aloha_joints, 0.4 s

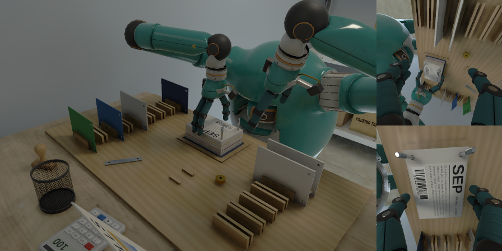R joints 130 52 -70 128 111 -89 106, 329 -36 79, 2 0 -100, 100 0 2, 116, tips 0 -68 146, 12 66 147, -12 66 147. L joints 128 83 -63 107 -42 100 73, 386 174 214, -22 -32 -92, 96 8 -26, 116, tips 0 67 146, 12 -66 146, -12 -66 146. Torso joints 375. Base. Camera 963 488 512, -62 -62 -48, -71 70 2
[2.226, 1.447, -1.099, 1.863, -0.732, 1.743, 1.268, 0.92, 0.000, 0.067, 0.146, 0.012, -0.066, 0.146, -0.012, -0.066, 0.146, 2.267, 0.903, -1.223, 2.230, 1.938, -1.561, 1.846, 0.92, 0.000, -0.068, 0.146, 0.012, 0.066, 0.147, -0.012, 0.066, 0.147, 0.375, 0.000, 0.000, 0.000]

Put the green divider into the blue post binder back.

[2.227, 1.444, -1.099, 1.861, -0.733, 1.743, 1.269, 0.92, 0.000, 0.068, 0.146, 0.012, -0.066, 0.146, -0.012, -0.066, 0.146, 2.336, 0.984, -1.126, 2.109, 2.081, -1.688, 1.719, 0.86, 0.000, -0.062, 0.145, 0.012, 0.062, 0.146, -0.012, 0.063, 0.147, 0.375, 0.000, 0.000, 0.000]
